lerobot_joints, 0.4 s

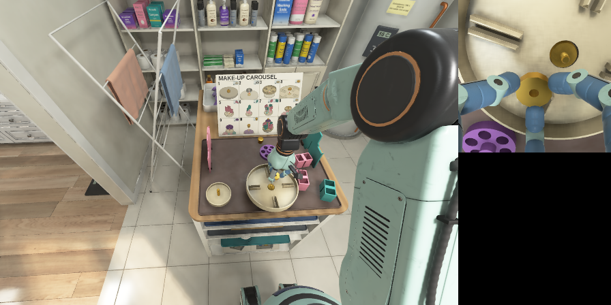R joints 0 23 114 0 36 -81, 432 -2 927, 0 0 -100, 16 99 0, 28, tips 0 -23 146, 19 11 145, -18 11 145. Torso joints 286. Base. Camera 49 205 1533, 64 -4 -76, -6 -100 0
{"j1.pos": 0.2, "j2.pos": 23.0, "j3.pos": 113.9, "j4.pos": 0.1, "j5.pos": 35.9, "j6.pos": -81.3, "grip.pos": 20, "thumb_x.pos": 0.0, "thumb_y.pos": -23.2, "thumb_z.pos": 145.5, "index_x.pos": 19.4, "index_y.pos": 11.0, "index_z.pos": 144.5, "middle_x.pos": -17.7, "middle_y.pos": 10.6, "middle_z.pos": 144.8, "t1.pos": 285.7, "forward.pos": 0.0, "left.pos": 0.0, "turn_left.pos": 0.0}

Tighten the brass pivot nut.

{"j1.pos": -2.3, "j2.pos": 20.2, "j3.pos": 119.7, "j4.pos": -0.4, "j5.pos": 33.1, "j6.pos": -78.4, "grip.pos": 9, "thumb_x.pos": 0.0, "thumb_y.pos": -19.5, "thumb_z.pos": 144.1, "index_x.pos": 13.5, "index_y.pos": 8.9, "index_z.pos": 142.5, "middle_x.pos": -12.9, "middle_y.pos": 7.8, "middle_z.pos": 142.5, "t1.pos": 285.7, "forward.pos": 0.0, "left.pos": 0.0, "turn_left.pos": 0.0}
